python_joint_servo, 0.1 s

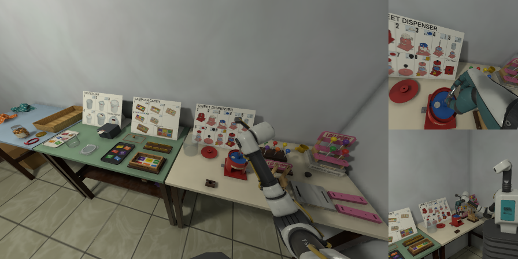R joints 21 33 110 12 -93 64, 517 -423 204, 27 19 -95, 58 -82 0, 11, tips 15 29 124, 15 65 125, 7 44 66, -10 42 58, -22 41 53. Torso joints 364. Base. Camera 89 -30 681, 78 -22 -59, -27 -96 0
arm.servo_j([0.370, 0.577, 1.918, 0.202, -1.629, 1.123])
arm.gripper.move(0.011)
arm.move_thumb(0.015, 0.029, 0.124)
arm.move_index(0.015, 0.065, 0.125)
arm.move_middle(0.007, 0.044, 0.066)
arm.move_ring(-0.010, 0.042, 0.058)
arm.move_little(-0.022, 0.041, 0.053)
torso.move(0.364)
base.move(0.000, 0.000, 0.000)

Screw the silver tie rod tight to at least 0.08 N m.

arm.servo_j([0.392, 0.721, 1.871, 0.559, -1.535, 0.648])
arm.gripper.move(0.012)
arm.move_index(0.015, 0.066, 0.125)
arm.move_middle(0.006, 0.045, 0.070)
arm.move_ring(-0.010, 0.041, 0.063)
arm.move_little(-0.021, 0.040, 0.054)
